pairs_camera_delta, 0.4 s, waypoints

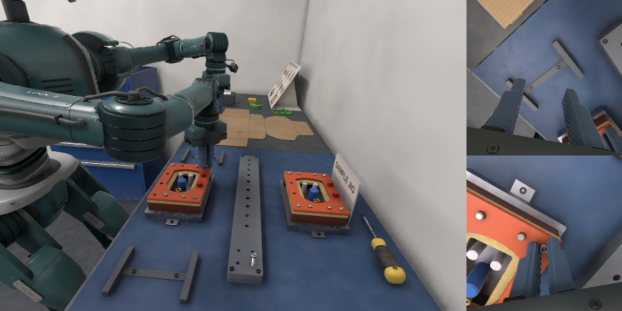R -78 24 711, -5 90 44, 78 -24 58, 9. L -62 -163 855, -4 90 43, 54 39 -75, 42. Base. Camera 1202, 4 -90 -43

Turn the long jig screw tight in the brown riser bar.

R: position x=+0 y=+0 z=+0 rotation rx=+0.0 ry=-0.4 rz=-0.2 grip=+15 | base forward=+0 left=+0 turn_left=+0.0
